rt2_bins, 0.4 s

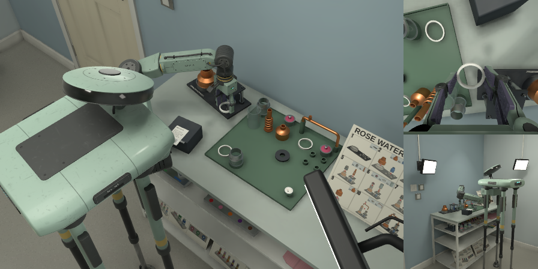R 642 66 128, 0 -1 -100, 8 100 -1, 56. Base. Camera -257 -909 1442, 41 53 -75, 74 -67 -7

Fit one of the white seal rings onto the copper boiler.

0 155 198 140 128 128 128 154 128 128 128
